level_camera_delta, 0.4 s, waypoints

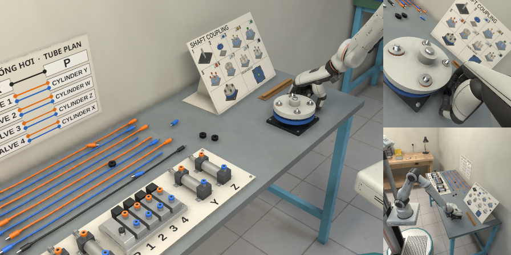R 406 883 1414, -1 100 0, -83 -1 56, 8, tips 25 44 153, 26 86 155, 9 62 97, -14 57 86, -30 57 78. Base. Camera 880, -2 56 83, 100 4 0

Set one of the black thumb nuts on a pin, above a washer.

R500492500499499499492t501506498i501495499m500501493r499501495l500502495 B500500500
